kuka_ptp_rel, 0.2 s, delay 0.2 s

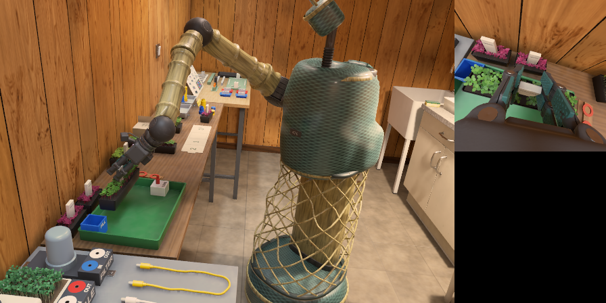R joints 125 12 32 88 87 63 116, 934 -190 982, 46 -51 -73, -73 -68 1, 36. Torso joints 603. Base. Camera 1454 908 1575, -63 -67 -39, -74 66 6

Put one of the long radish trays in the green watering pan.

PTP_REL {A1 -0.93, A2 -0.10, A3 -0.36, A4 -0.73, A5 -0.55, A6 -0.45, A7 0.23}
GRIP(25.9)
